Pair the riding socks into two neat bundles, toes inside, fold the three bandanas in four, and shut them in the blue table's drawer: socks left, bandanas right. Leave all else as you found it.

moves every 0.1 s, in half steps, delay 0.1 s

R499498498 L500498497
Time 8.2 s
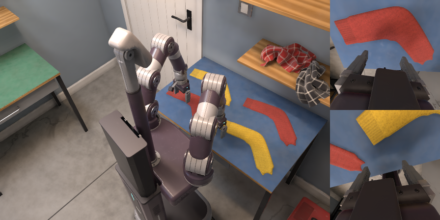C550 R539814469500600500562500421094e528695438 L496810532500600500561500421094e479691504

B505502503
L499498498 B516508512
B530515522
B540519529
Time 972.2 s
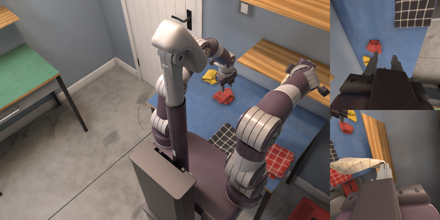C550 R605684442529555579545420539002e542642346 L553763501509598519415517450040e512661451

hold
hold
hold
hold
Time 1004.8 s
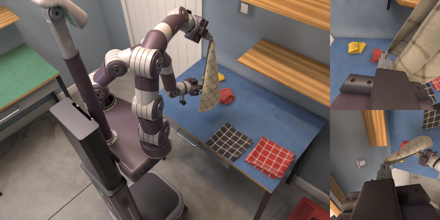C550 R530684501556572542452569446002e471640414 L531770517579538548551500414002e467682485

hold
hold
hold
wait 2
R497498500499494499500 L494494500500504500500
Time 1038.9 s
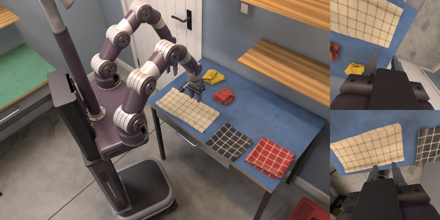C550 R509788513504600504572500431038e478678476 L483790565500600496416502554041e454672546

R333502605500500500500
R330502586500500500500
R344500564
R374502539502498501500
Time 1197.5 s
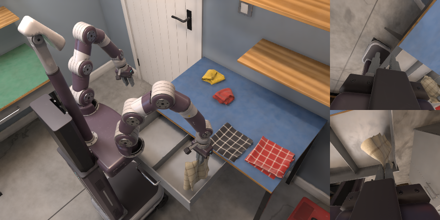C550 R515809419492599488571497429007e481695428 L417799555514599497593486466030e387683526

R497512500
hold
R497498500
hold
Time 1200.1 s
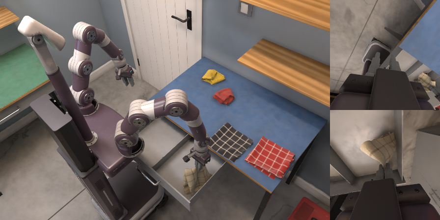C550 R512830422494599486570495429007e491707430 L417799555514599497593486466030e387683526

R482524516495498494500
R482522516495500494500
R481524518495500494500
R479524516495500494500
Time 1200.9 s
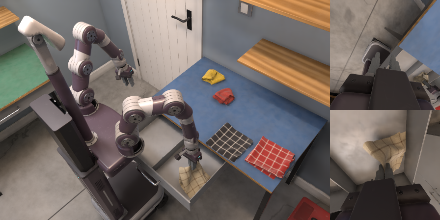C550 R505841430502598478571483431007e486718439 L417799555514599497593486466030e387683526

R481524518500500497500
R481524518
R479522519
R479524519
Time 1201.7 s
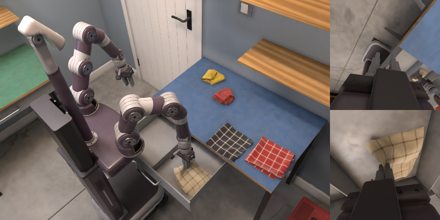C550 R496853438503597478570482431007e482728446 L417799555514599497593486466030e387683526

R482522516
R485520513
R488514511
R490510507
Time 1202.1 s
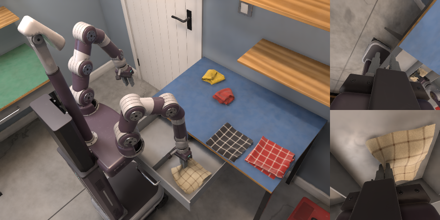C550 R493857441503597478570482431007e480733449 L417799555514599497593486466030e387683526

hold
hold
hold
hold
R497502503
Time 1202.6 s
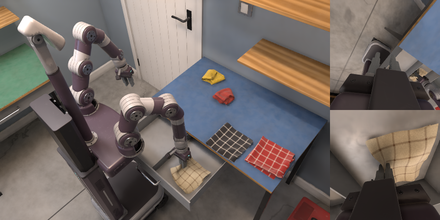C550 R493858442503598478570483431007e480733449 L417799555514599497593486466030e387683526

R496506504
R494508503
R493506504500500500509
R494504505
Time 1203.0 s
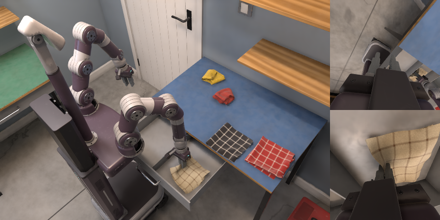C550 R492859443503597478570482431016e479735450 L417799555514599497593486466030e387683526

R493500507500500500509
R493496507
R491496505500500500509
R490498507
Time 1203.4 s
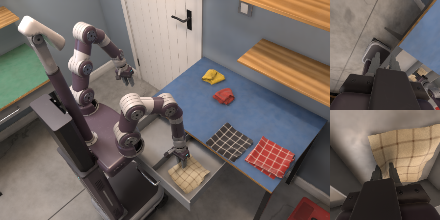C550 R490859444503597478570482431034e478735452 L417799555514599497593486466030e387683526

R490498507500500500509
R493496507
R493496507501500501508
R493496507
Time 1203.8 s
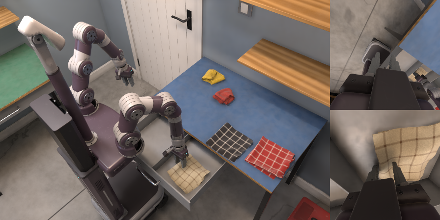C550 R489859446503597478570482431051e477734453 L417799555514599497593486466030e387683526

R491498505500500500509
R491498505
R491496505
R496490504
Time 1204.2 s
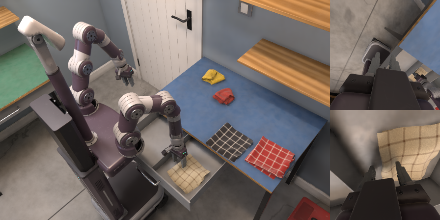C550 R487858447502597478570482431060e476734454 L417799555514599497593486466030e387683526

R499486501
R499478499
R499470499
R500456500
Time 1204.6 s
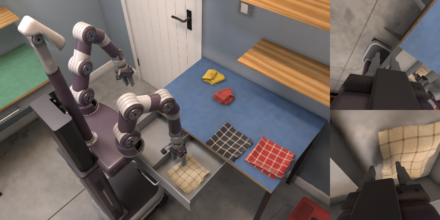C550 R487854447502597478570483431060e475729454 L417799555514599497593486466030e387683526

R499446499
R499438499e499440499 Le499500499
R499434499e499436499 Le500500497
R499432499
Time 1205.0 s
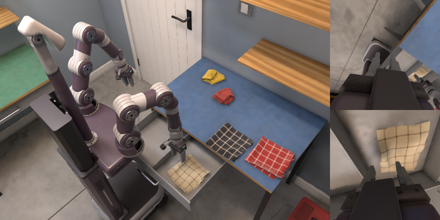C550 R487841447503598478570482431060e474716453 L417799555514599497593486466030e387683526

R499436499
R499462499
R499488499
hold
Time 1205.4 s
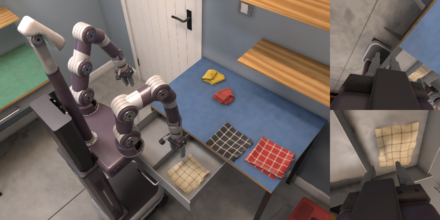C550 R487832447503597478570483431060e472708452 L417799555514599497593486466030e387683526

hold
R506478497503500500504
R514454498506500500503
R525434501507500499500
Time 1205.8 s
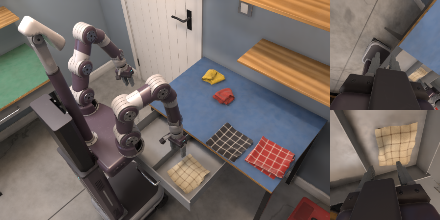C550 R489827447502598480571484431063e472704451 L417799555514599497593486466030e387683526

R532426503508500500500
R538432506510500502500
R542448508508500500500
R545470511507500499500
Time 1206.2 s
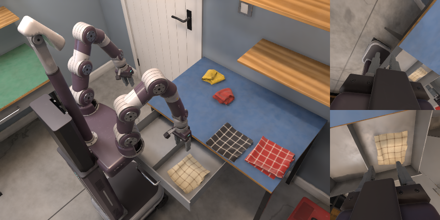C550 R497813449502599486571489430063e471692446 L417799555514599497593486466030e387683526

R549488512507500499504
R553496514507500499500
R557498518507500496500
R560498521506500495500
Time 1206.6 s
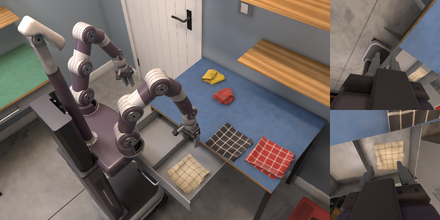C550 R508812452503600492570492429067e475694445 L417799555514599497593486466030e387683526

R564498526506500495500
R567498529506500497500
R572498532507500496503
R576500533507500496500
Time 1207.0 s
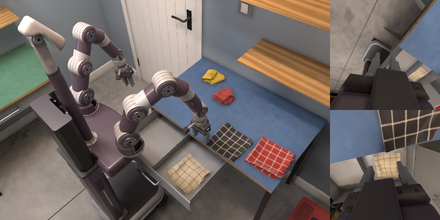C550 R524812459505600496570493429070e482698447 L417799555514599497593486466030e387683526

R576500536507500496494
R575498537506500495500
R569498534506500495500
R551498526
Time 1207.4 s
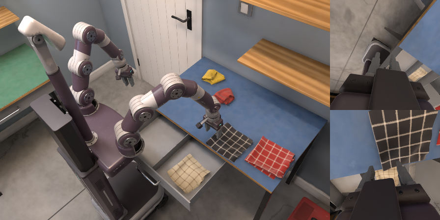C550 R540812467507600500570495429064e489705450 L417799555514599497593486466030e387683526

R535498517503500497500
R517496509
R506496503
hold
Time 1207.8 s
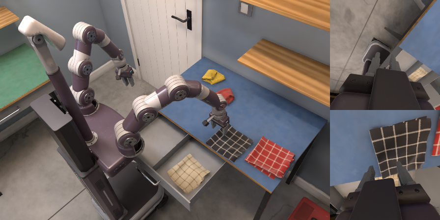C550 R545812469508600501570495429064e492708451 L417799555514599497593486466030e387683526

hold
R500508503
R501516504
R504526504500500503500
R505532506
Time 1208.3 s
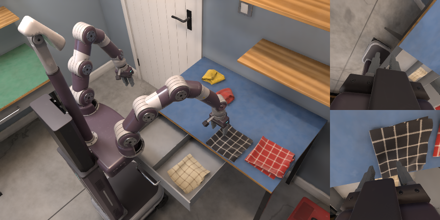C550 R545815470508600501570495429064e494711452 L417799555514599497593486466030e387683526

R503534506501498501500
R500534503
R499532499500500500500
R499528499
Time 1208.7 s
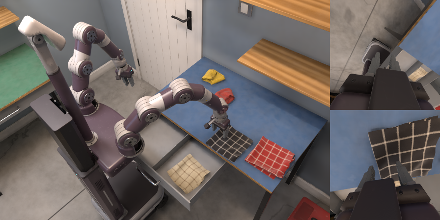C550 R546823471506600501571497429064e497717453 L417799555514599497593486466030e387683526

R499520501
R499512501
R497506500
hold
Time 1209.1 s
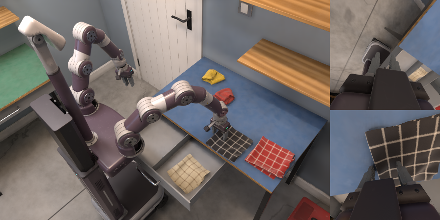C550 R546827471506600501571497429064e498719453 L417799555514599497593486466030e387683526

hold
hold
R499498499
R500500497
R500504497
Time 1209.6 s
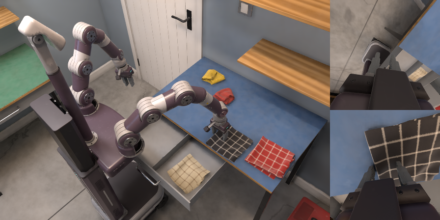C550 R546828471506600501571497429064e498719453 L417799555514599497593486466030e387683526

R500504500
R499504501
R499504501
R499504499
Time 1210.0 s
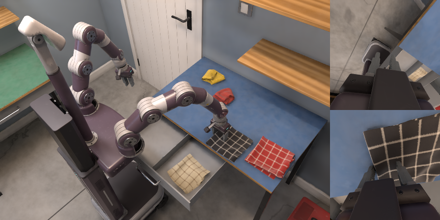C550 R546829471506600501571497429064e498721453 L417799555514599497593486466030e387683526

R499504499
hold
R499506499
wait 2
R499504499
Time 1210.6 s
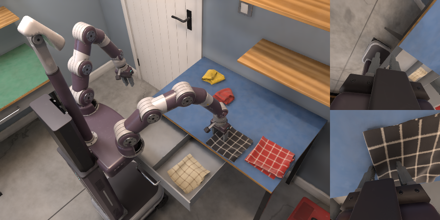C550 R547829471506600501570497429064e499721453 L417799555514599497593486466030e387683526

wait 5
R499504499500500500496
R500506497
R502504496500500500494
R503504494
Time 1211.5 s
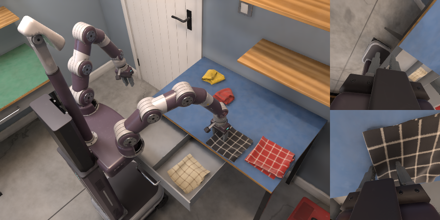C550 R547829471506600501570496429057e499721453 L417799555514599497593486466030e387683526

R502504496501500499496
R502506496
R500506494499500499494
R502504493
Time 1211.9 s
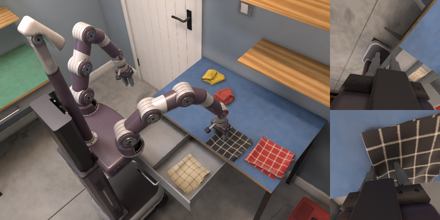C550 R548829470507600501570496429047e499721453 L417799555514599497593486466030e387683526

R502506493500498500497
hold
R503504492499500499495
R503504492
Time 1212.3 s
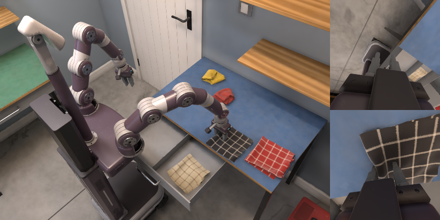C550 R548829469507600500571495429040e499721453 L417799555514599497593486466030e387683526

R503506494499500499496
R505506493
R505504493499500499495
hold
